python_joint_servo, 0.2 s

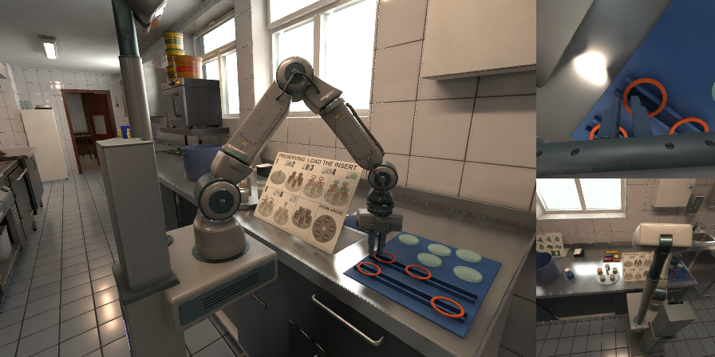R joints 15 33 -30 116 26 38 -106, 405 -287 38, 0 0 -100, 69 -72 0, 13. Torso joints 564. Base. Camera -233 -610 429, 59 76 -25, 78 -62 -3
arm.servo_j([0.270, 0.569, -0.526, 2.025, 0.457, 0.666, -1.855])
arm.gripper.move(0.013)
torso.move(0.564)
base.move(0.000, 0.000, 0.000)

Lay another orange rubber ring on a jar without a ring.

arm.servo_j([0.281, 0.584, -0.512, 2.028, 0.468, 0.646, -1.864])
